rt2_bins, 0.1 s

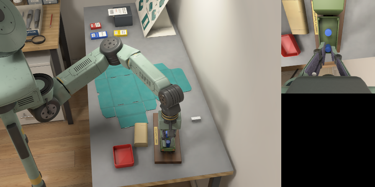R 627 -310 93, 0 0 -100, 88 -47 0, 16. Base. Camera 145 -1025 1183, 33 64 -69, 88 -47 -2

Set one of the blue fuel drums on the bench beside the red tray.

0 128 128 131 128 128 128 231 128 128 128
